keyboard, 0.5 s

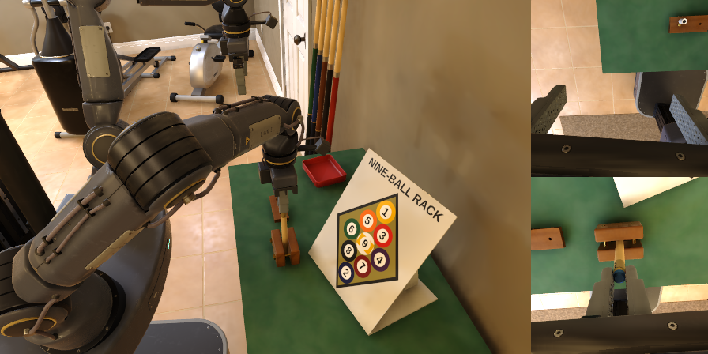R 0 565 615, 0 100 0, 15 0 -99, 12. L -90 417 951, 0 100 0, 1 0 -100, 110. Base. Camera 732, -4 62 78, 100 7 0

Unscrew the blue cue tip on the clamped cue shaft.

R> r2 q43 x12
